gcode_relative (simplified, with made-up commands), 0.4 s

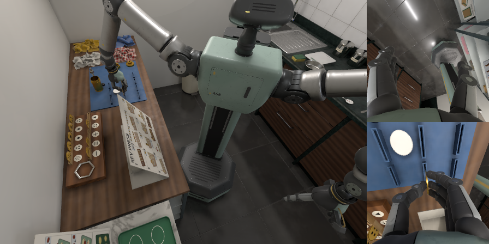R -10 -679 879, -8 11 -99, -61 78 13, 0, tips 0 -10 145, 23 6 147, 0 6 146, -23 5 147. L 435 372 1035, 0 0 -100, 0 -100 0, 126, tips 0 76 145, 23 -74 147, 0 -74 147, -23 -74 147. Base. Camera 730 -34 1706, -59 -16 -79, -32 95 4

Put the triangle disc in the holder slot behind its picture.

T1 G91 G1 X56.4 Y-21.7 Z49.8
T1 M100 (index) 0.0 -1.1 -0.4
T2 G91 G1 X-0.1 Y0.9 Z-0.3
